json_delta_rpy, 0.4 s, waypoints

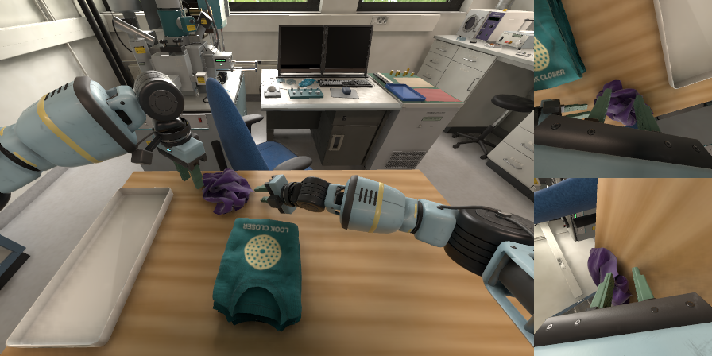R 605 19 32, 50 65 -58, -35 -46 -82, 33. L 534 192 175, 0 0 -100, 56 83 0, 41. Base. Head 0 45. Camera 194 0 516, 71 0 -70, 0 -100 0

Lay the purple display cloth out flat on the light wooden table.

{"right": {"position": {"x": 19.7, "y": 30.6, "z": -0.3}, "rotation": {"roll": 0.0, "pitch": -0.1, "yaw": 0.0}}, "base": {"forward": -0.2, "left": -0.1, "turn_left": 0.0}}
